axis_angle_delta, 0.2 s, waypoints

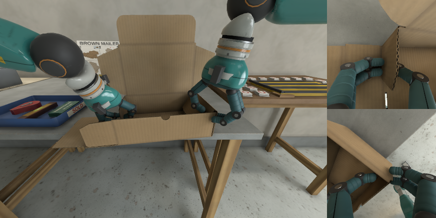R 471 -114 62, 11 12 -99, -67 -73 -16, 25, tips 0 -19 127, 12 23 129, -12 23 129. L 543 134 11, 50 -20 -84, 1 -97 24, 0, tips 0 12 129, 12 -3 130, -12 -5 129. Base. Head 0 26. Camera 195 0 219, 90 0 -44, 0 -100 0

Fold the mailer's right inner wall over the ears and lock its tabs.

right position: 0.7 0.2 -0.1; rotation: -0.04 0.97 0.24 0.1; gripper: 2.8; thumb: 0.0 -0.4 0.2; index: 0.0 -0.1 0.0; middle: 0.0 0.1 0.1
left position: -0.5 -0.1 -2.1; rotation: -0.93 0.38 0.01 1.9; thumb: 0.0 -1.7 -1.1; index: 0.0 1.1 -0.7; middle: 0.0 1.2 -0.7
base: 0.0 0.0 0.0
head: -0.1 0.0
